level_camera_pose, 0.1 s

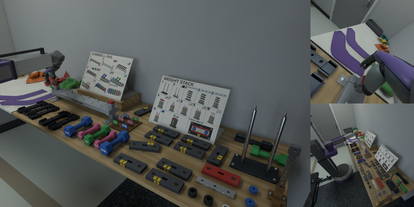R -747 490 1410, 0 100 0, -87 0 50, 48, tips 15 16 122, 23 79 123, 7 79 122, -8 32 78, -18 32 70. Base. Camera 630, 1 41 91, 100 -2 0
R313622602500600500413500550048t500500500i500500500m500500500r500500500l500500500 B500500500

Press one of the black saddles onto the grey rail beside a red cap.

R306627591500600500414500551048r500500499l500500501
